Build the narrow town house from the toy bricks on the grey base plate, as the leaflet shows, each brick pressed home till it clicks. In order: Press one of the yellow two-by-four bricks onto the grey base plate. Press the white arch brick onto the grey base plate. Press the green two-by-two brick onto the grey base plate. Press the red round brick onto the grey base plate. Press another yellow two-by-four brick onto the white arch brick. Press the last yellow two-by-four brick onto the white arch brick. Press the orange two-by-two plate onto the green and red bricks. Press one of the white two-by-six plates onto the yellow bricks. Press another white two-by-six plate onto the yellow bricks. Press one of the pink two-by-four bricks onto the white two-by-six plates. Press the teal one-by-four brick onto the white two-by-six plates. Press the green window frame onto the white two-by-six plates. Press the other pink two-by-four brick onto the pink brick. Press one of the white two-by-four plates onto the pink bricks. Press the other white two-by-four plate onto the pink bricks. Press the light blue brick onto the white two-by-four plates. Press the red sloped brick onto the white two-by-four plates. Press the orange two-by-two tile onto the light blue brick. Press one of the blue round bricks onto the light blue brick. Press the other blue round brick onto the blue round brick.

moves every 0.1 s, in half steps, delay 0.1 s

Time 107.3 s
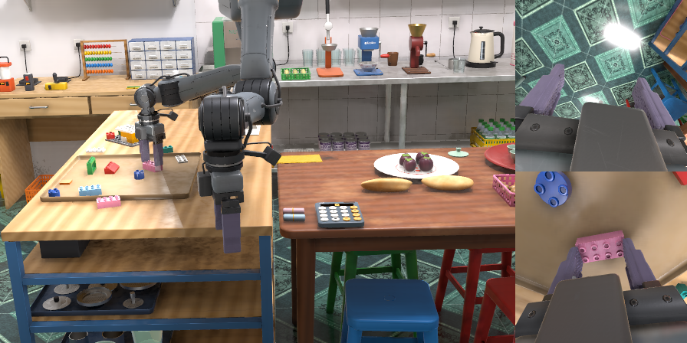C518 R411662772499600500428500569057e500588774 L482622525500600500482500598094e496580613

R492450526500506500500
R484442548500514500500
R479454560500524500500
R479474563501532499500
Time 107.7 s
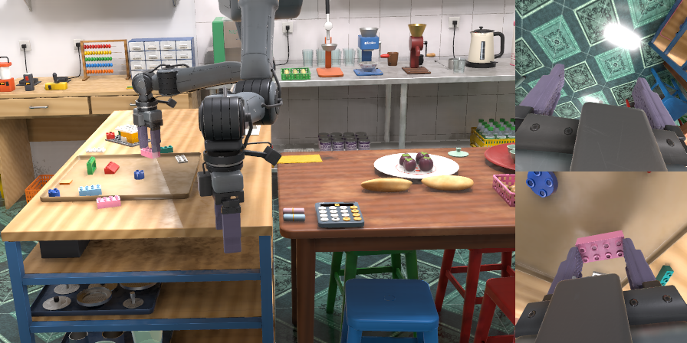C518 R409652779499600500434500575057e500588773 L482622525500600500482500598094e496580613

R482486563501534499500
R480490561500534500500
R480492558500536500500
R482494557500536500500
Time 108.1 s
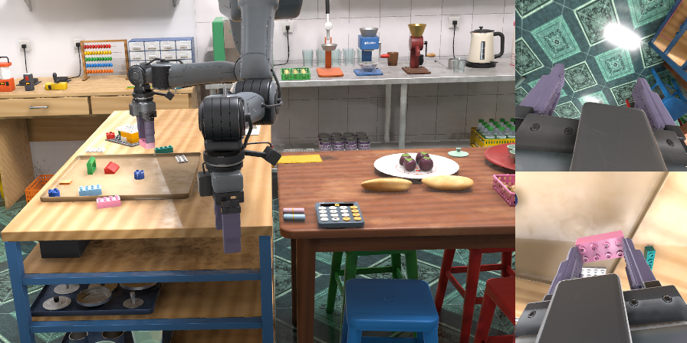C518 R405649793500600500455500589057e493589772 L482622525500600500482500598094e496580613

R482494560500536500500
R482494560500536500500
R482494560501534499500
R482494560503536500500
